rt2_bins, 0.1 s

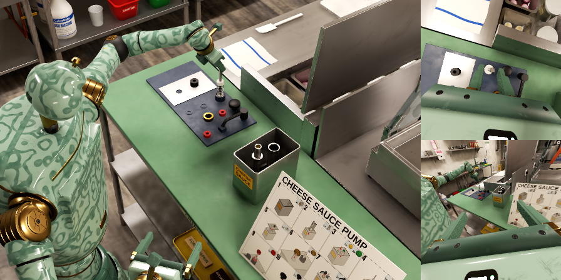R 436 -249 351, 17 97 -19, 98 -16 11, 110. L 414 637 168, 33 34 -88, 71 -70 0, 30. Base. Camera 641 -960 1450, -11 69 -72, 99 15 -1

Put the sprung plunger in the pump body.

0 128 128 128 128 128 128 0 130 130 123 128 128 128 186 128 128 128
